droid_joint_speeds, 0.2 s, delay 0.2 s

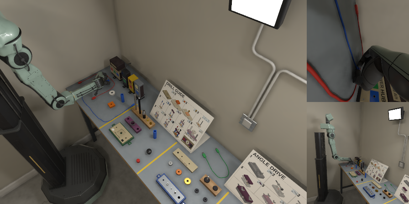R joints -38 4 73 54 -41 -126, 455 427 5, 59 37 -72, -47 88 6, 0, tips 22 42 128, 24 69 130, 8 53 87, -14 48 77. Torso joints 825. Base. Camera 510 -985 1379, 15 62 -77, 97 -23 0

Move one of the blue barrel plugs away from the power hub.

[-0.02, -0.05, 0.14, -0.14, 0.01, 0.29, 1.00, 0.000, 0.000, 0.000, 0.000, 0.000, 0.000, 0.000, 0.000, -0.012, 0.000, 0.003, -0.009, 0.000, 0.000, 0.000, 0.00]
